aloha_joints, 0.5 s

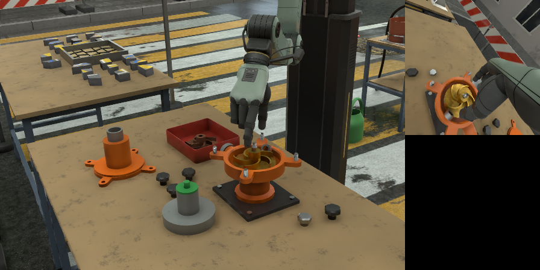R joints -22 17 102 -3 -82 5, 628 229 970, -1 0 -100, 96 28 -1, 58, tips 20 4 149, 20 109 150, 8 53 89, -13 48 80. Torso joints 734. Base. Camera 1483 853 1440, -66 -62 -41, -67 74 -5
[-0.382, 0.292, 1.779, -0.055, -1.436, 0.087, 0.50, 0.020, 0.004, 0.149, 0.020, 0.109, 0.150, 0.008, 0.053, 0.089, -0.013, 0.048, 0.080, 0.734, 0.000, 0.000, 0.000]

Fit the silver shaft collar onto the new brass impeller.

[-0.319, 0.287, 1.788, 0.144, -1.457, -0.191, 0.28, 0.020, 0.023, 0.149, 0.020, 0.094, 0.150, 0.008, 0.053, 0.089, -0.013, 0.048, 0.080, 0.734, 0.000, 0.000, 0.000]
